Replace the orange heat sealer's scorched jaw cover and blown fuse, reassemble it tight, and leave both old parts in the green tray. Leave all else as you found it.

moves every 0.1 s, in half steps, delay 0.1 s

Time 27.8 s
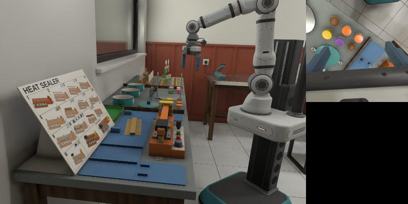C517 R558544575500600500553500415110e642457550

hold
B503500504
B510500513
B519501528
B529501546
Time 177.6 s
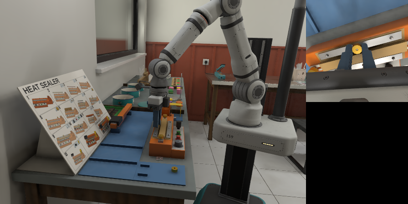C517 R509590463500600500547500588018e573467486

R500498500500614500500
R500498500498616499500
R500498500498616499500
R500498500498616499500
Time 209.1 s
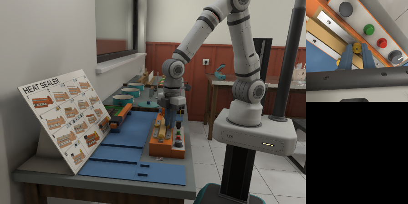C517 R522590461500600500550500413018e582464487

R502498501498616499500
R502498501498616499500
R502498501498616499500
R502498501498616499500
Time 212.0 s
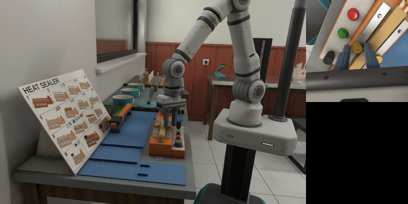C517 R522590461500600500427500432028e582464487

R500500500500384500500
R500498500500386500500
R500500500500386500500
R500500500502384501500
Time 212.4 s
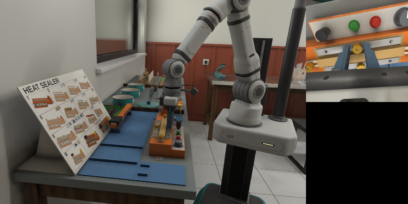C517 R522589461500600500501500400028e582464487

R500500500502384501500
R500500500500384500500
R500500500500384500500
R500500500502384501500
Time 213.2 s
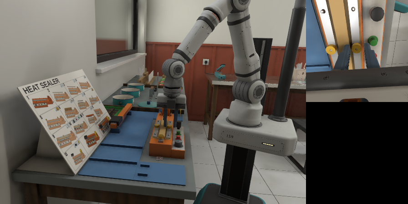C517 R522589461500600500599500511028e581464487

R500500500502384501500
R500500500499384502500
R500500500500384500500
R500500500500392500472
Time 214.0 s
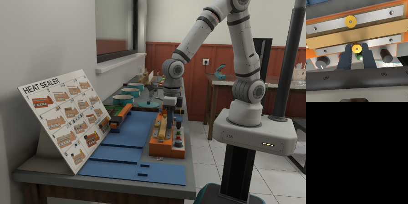C517 R522590461500600500527500596018e581464487

R502498501500612500500
R502498501500616500500
R502498501500616500500
R502498501500616500500
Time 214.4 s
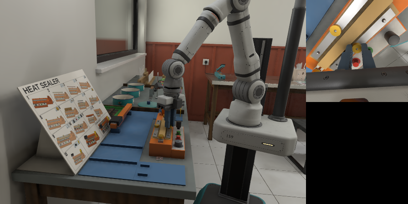C517 R522590461500600500587500549018e581464487

R502498501498616499500
R502498501498616499500
R502498501498616499500
R502498501500616500500
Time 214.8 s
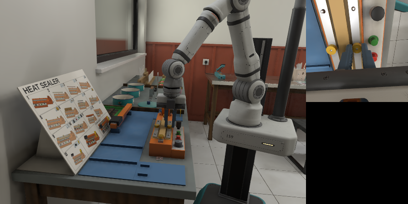C517 R522590461500600500595500469018e581464487

R502498501498616499500
R502498501498616499500
R502498501498616499500
R502498501499616497500
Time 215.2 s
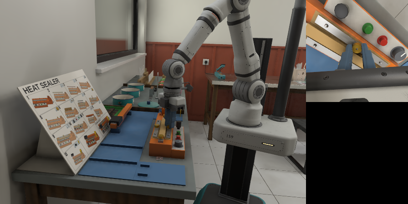C517 R522590461499600500541500409018e582464487

R502498501499616497500
R502498501498616499500
R502498501498616499500
R502498501498616499500
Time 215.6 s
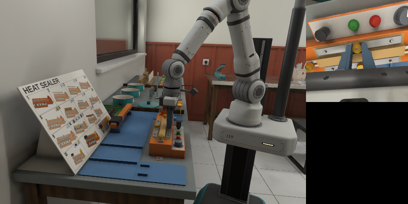C517 R522590461500600500460500409018e581464486

R502498501498616499500
R502498501498614499500
R502498501498614499500
R502498501500616500500
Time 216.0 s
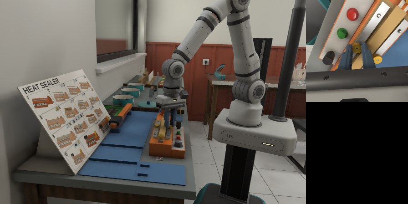C517 R522590461500600500405500468018e581464487

R502498501500616500500
R502498501500616500500
R502498501498616499500
R502498501498608499500
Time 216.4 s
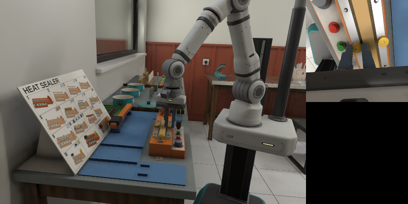C517 R522590461500600500413500549018e581464487

R502498501500570500500
hold
hold
hold
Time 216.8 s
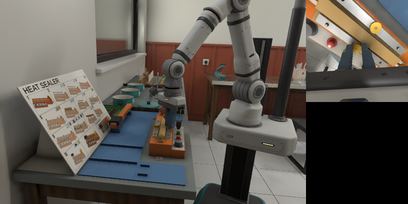C517 R522590461500600500440500580018e582464487

R502498501500500500510
R502498501500492500500
R500498500500452500500
R498500499500410500500
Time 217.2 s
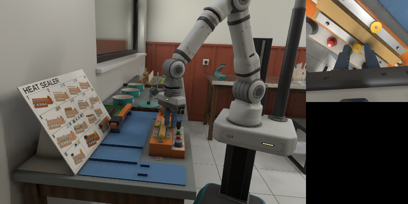C517 R522590461500600499430500572028e582464487

R500500500502390501500
R500500500502386501500
R500500500500384500500
R500500500500384500500
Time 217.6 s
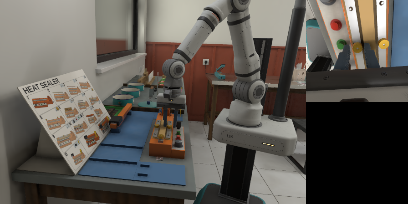C517 R522590461500600500400500499028e582464487

R500500500500384500500
R500498500502384501500
R500500500502384501500
R500500500500384500500
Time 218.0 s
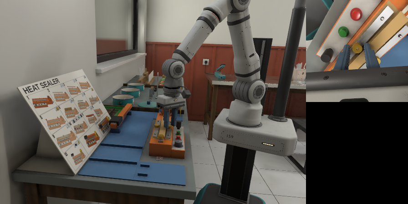C517 R522590461500600500434500425028e582464487

R500500500500384500500
R500500500500386500500
R500500500502384501500
R500498500502384501500
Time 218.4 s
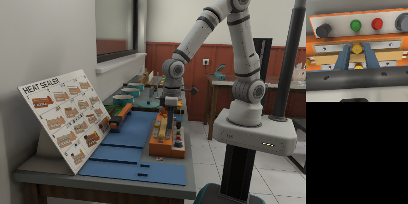C517 R522590461500600500511500401028e581464487

R500498500500384500500
R500500500500386500500
R500500500500386500500
R500500500502384501500
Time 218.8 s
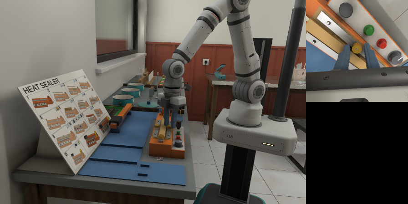C517 R522590461500600500581500441028e581464487

R500500500502384501500
R500500500500384500500
R500500500500384500500
R499500502500384500500
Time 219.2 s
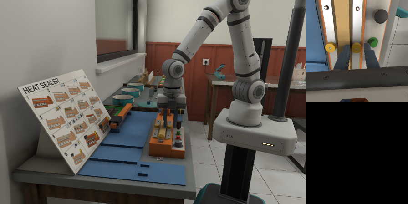C517 R522590461500600500598500521028e581464487

R502500501500384500500
R500498500500384500500
R500498500501384503500
R500500500501392503473
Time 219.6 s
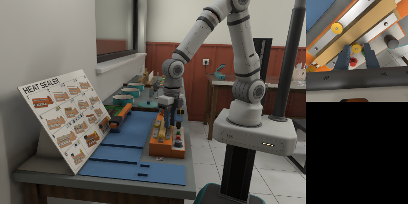C517 R522589461500600500550500587028e582464487

R500500500500432500500
R500500500500482500500
R500500500500540500500
R502500501500584500500
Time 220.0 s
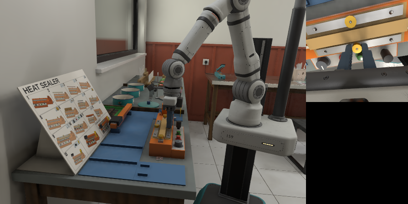C517 R522590461500600500533500594018e582464487

R502500501498606499500
R502500501498610499500
R502500501498610499500
R502500501498610499500
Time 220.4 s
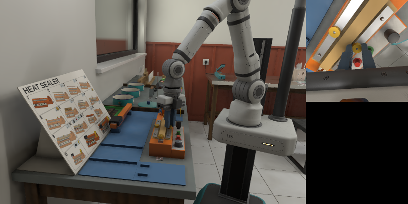C517 R522590461499600500590501544018e582464487

R502500501498610499500
R502500501499610497500
R502500501499610497500
R502500501499610497500
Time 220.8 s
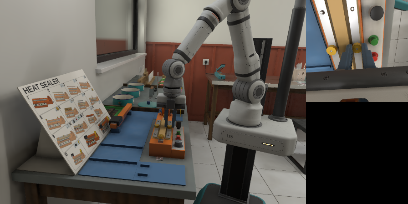C517 R522590461499600500595500467018e582464487

R502500501499610497500
R502500501499610497500
R502500501499610497500
R502500501498610499500
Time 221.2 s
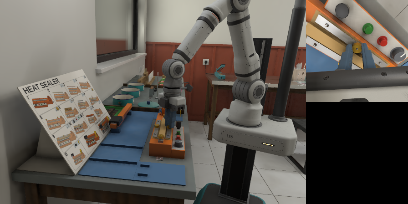C517 R522590461500600500543500410018e581464487

R502498501498612499500
R502498501498612499500
R502498501499612497500
R502498501499612497500
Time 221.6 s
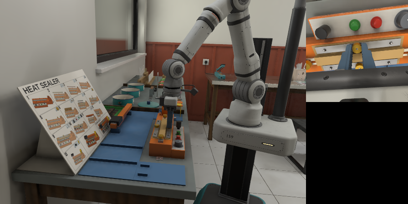C517 R522590461500600500467500406018e581464487

R502498501500614500500
R501500503500614500500
R501500503500612500500
R501500503500612500500
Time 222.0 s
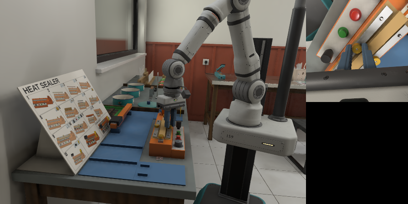C517 R522590461500600500409500459018e581464487

R502500501500610500500
R502500501498612499500
R502500501498612499500
R502500501499604497500
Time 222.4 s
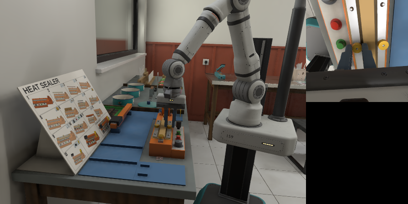C517 R522590461500600499407500536018e582464487

R501500498501568498500
R500500500500530500500
hold
hold
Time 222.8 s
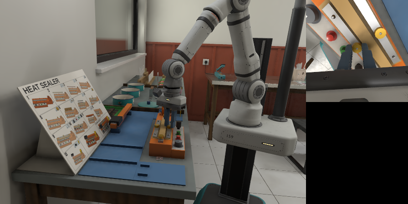C517 R522590461500600500421500561019e581464487

hold
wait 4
R500500500500530500500
R500500500500554500500
R500500500500544500500
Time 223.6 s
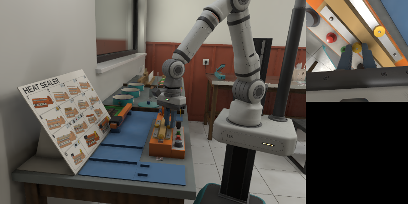C517 R522590461500600500434500575019e582464487

hold
R500500500500504500500
hold
R500500500500500500510
hold
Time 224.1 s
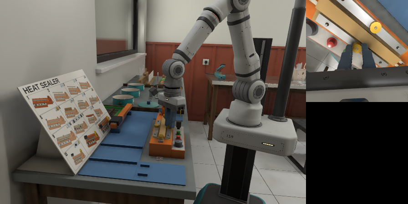C517 R522590461500600500440500580019e582464487

hold
hold
hold
hold
R501486503
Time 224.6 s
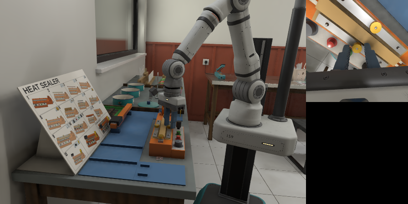C517 R522590461500600500440500580029e581464487

R505472507500502500500
R516474521500506500500
R527486534500508500500
R538496547500512500500
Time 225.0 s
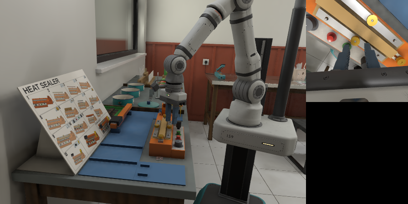C517 R525585465500600500443500582029e587461490

R543498554500514500500
R538500547500512500500
R525500533501508498500
R512500516
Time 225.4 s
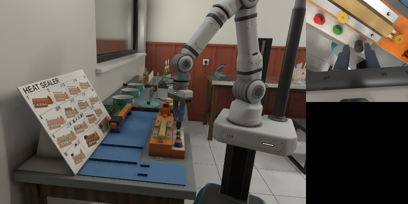C517 R533585474500600499450500586029e594459494

hold
hold
R500500500
R500502500
R500516500
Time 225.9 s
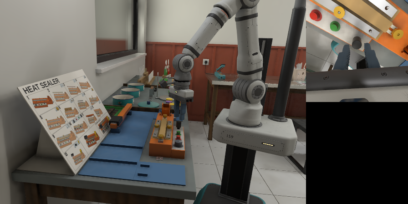C517 R533585475500600500450500587029e594459495

R500532500
R500534500
R502526501
hold
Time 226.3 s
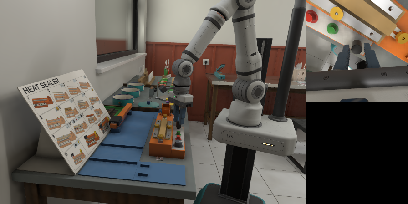C517 R533592475500600500450500587029e589460493

R500504500
hold
R500500500500500500472
hold
hold
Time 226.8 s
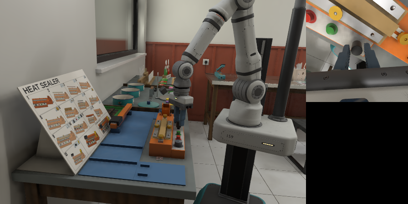C517 R533592475500600500450500587022e589461493

hold
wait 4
R498500499500454500500
R498500499500408500500
R500500500499386502500
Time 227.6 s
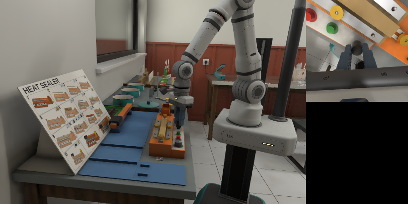C517 R533592475500600500433500574021e588461493

R500500500499384502500
R500500500500384500500
R501500498502384501500
R501500498501384503500
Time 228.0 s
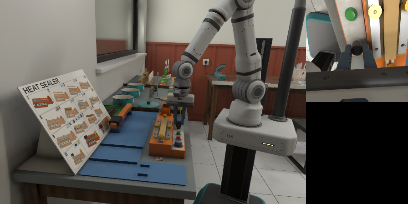C517 R533592475500600500400500500021e588461493

R501500498499384502500
R501500498500384500500
R503500499500384500500
R503500499500384500500
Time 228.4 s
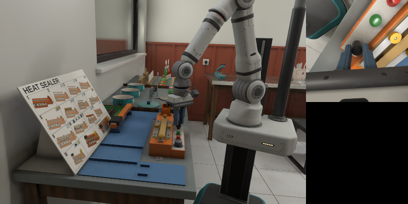C517 R533592475500600500433500426021e588461493

R503500499500384500500
R503500499500384500500
R503500499500384500500
R502500501500384500500
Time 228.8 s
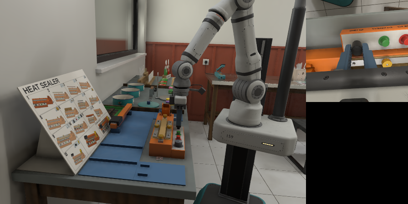C517 R533592475500600500510500401021e588461493

R503500502499384502500
R503500502499386502500
R503500502502386501500
R502500504502384501500
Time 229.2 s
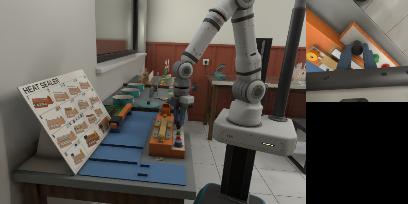C517 R533592475500600499580500440021e589461493

R502500504502384501500
R501500503502384501500
R501500503502384501500
R501500503501384503500
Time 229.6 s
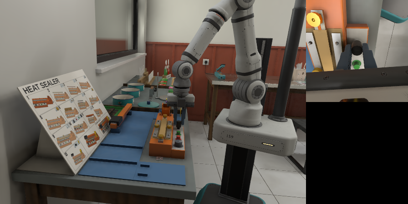C517 R533592475501600499598500519021e588461493

R501500503501384503500
R501500503501384503500
R499500502501384503500
R499500502501384503500
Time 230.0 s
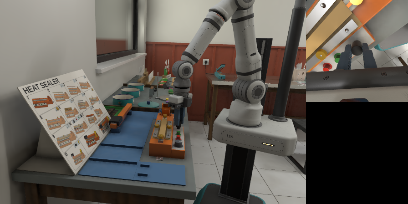C517 R533592475501600500551500586021e589461493

R499500502501392503500
R499500502499432502500
R499500502500474500500
hold
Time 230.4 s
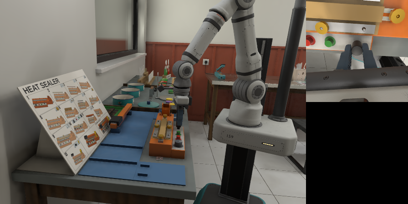C517 R533592475500600500493500600021e589461493

hold
R499500502500500500510
R499500502500508500508
R500500500500548500500
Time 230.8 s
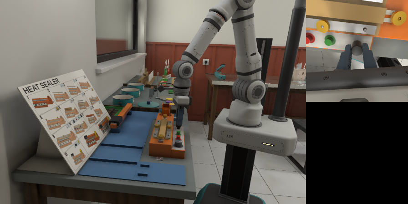C517 R533592475500600500492500600027e589461493

R500500500500590500500
R500500500500610500500
R500500500500614500500
R500500500500616500500
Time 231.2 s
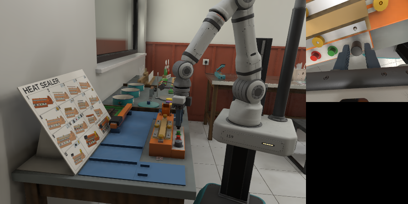C517 R533592475500600500552500585029e589461493

R500500500500616500500
R500500500498616499500
R500500500498616499500
R500500500498616499500
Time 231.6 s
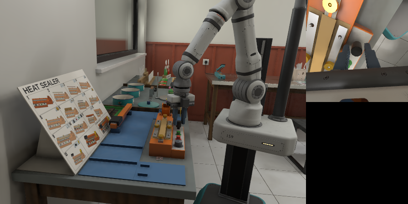C517 R533592475500600499598500519029e589461493

R500500500500614500500
R500500500501614498500
R500500500500616500500
R500500500498616499500
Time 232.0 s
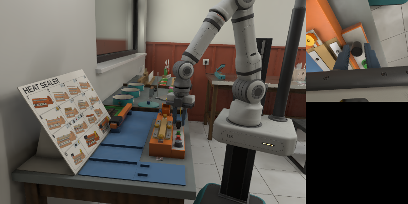C517 R533592475500600500580500440029e589461493

R500498500498616499500
R500500500498616499500
R500500500500616500500
R500500500500616500500
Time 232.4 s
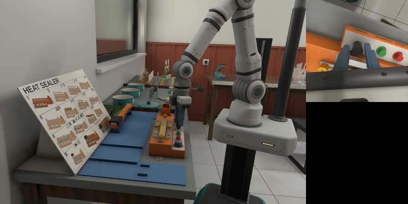C517 R533592475500600500509500400029e589461493

R500498500500616500500
R500500500498614499500
R500500500498614499500
R500500500498616499500
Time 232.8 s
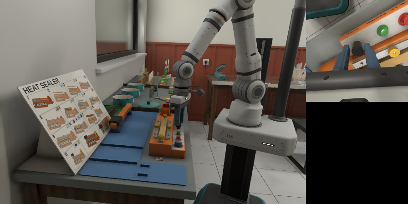C517 R533592475500600500433500426029e589461493

R500500500500608500471
R500500500500570500500
R500500500500518500500
R500500500500458500500
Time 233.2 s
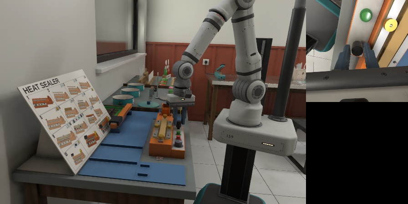C517 R533592475500600500402500479022e589461493

R502500501500412500500
R502500501500390500500
R502500501502384501500
R502500501502384501500
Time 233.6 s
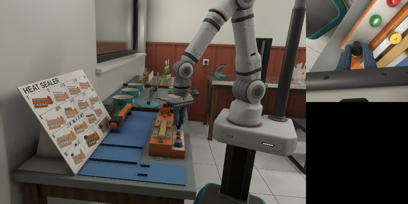C517 R533592475500600500433500426021e589461493

R502500501502384501500
R502500501500384500500
R502500501500384500500
R502500501502384501500
